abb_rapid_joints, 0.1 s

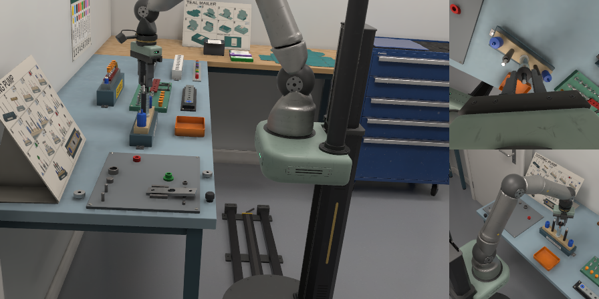R joints 14 19 2 107 -1 54 -51, 504 -97 169, 0 0 -100, 64 -77 0, 30. Torso joints 544. Base. Camera 348 1527 598, -7 -93 -37, -100 4 7
MoveAbsJ [13.6,19.2,2.1,106.7,-0.9,54.1,-51.0], vmax, fine, tool0;
g_MoveTo 30.2;
Set_torso [544.3];
Set_base [0.0,0.0,0.0];

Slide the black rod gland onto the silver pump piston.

MoveAbsJ [13.6,19.6,2.1,107.1,-0.9,53.4,-51.0], vmax, fine, tool0;
g_MoveTo 0.0;
Set_base [0.0,0.1,0.0];
